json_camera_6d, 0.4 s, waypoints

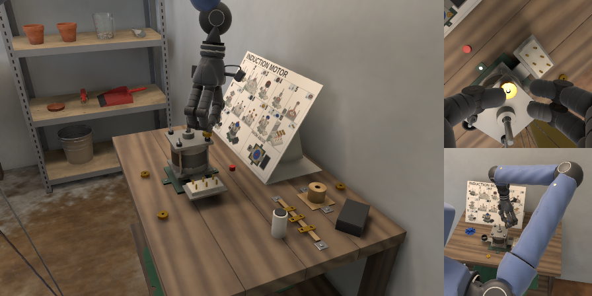R -39 -50 892, -9 95 29, -37 24 -90, 26, tips 0 -26 159, 15 22 160, -15 22 160. Base. Camera 542, 0 -88 -47
{"arm": {"position": [-0.039, -0.050, 0.892], "rotation": [0.926, 0.188, -0.328, -0.367, 0.238, -0.899], "gripper": 0.026, "thumb": [0.000, -0.026, 0.159], "index": [0.015, 0.022, 0.160], "middle": [-0.015, 0.022, 0.160]}, "base": [0.000, 0.000, 0.000]}

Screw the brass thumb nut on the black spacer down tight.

{"arm": {"position": [-0.044, -0.038, 0.865], "rotation": [0.925, 0.187, -0.330, -0.337, 0.008, -0.941], "gripper": 0.026, "thumb": [0.000, -0.025, 0.158], "index": [0.015, 0.024, 0.160], "middle": [-0.015, 0.023, 0.160]}, "base": [0.000, 0.000, 0.000]}
